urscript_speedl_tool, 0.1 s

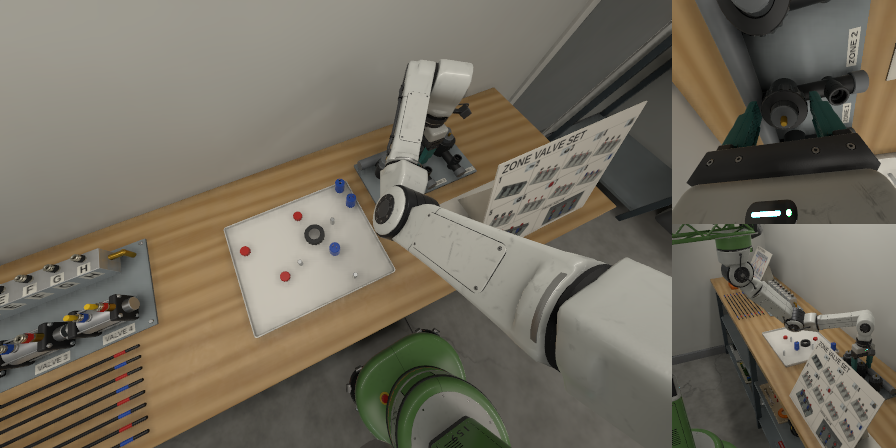R 251 564 473, 0 100 0, 38 0 -92, 68. Base. Head -28 68. Camera 630, 0 93 37, 100 0 0

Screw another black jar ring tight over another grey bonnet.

speedl(in_tool([0.000, 0.000, 0.000, 0.00, 0.00, 0.00]), a=5)
rq_move(70)
set_base([0.000, 0.000, 0.00])
set_head([0.00, 0.00])
